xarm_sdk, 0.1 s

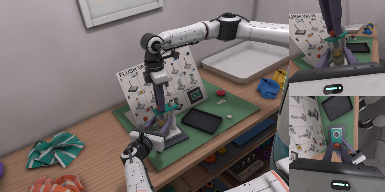R 531 -20 194, 0 0 -100, -75 67 0, 28. L 532 -17 115, 14 -97 -20, -99 -15 0, 56. Base. Camera 162 523 682, 53 -65 -55, -83 -54 -15
right.set_servo_cartesian([531.0, -19.8, 194.1, 179.8, -0.2, -131.8])
right.set_gripper_position(183)
left.set_servo_cartesian([532.5, -16.9, 114.9, -180.0, -78.7, -81.6])
left.set_gripper_position(371)
base.move(0.0, 0.0, 0.0)

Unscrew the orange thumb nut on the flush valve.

right.set_servo_cartesian([533.3, -20.2, 193.1, 179.8, -0.2, -132.3])
right.set_gripper_position(283)
left.set_servo_cartesian([532.4, -15.8, 107.1, -180.5, -77.9, -81.0])
left.set_gripper_position(338)
base.move(-0.1, 0.0, 0.0)
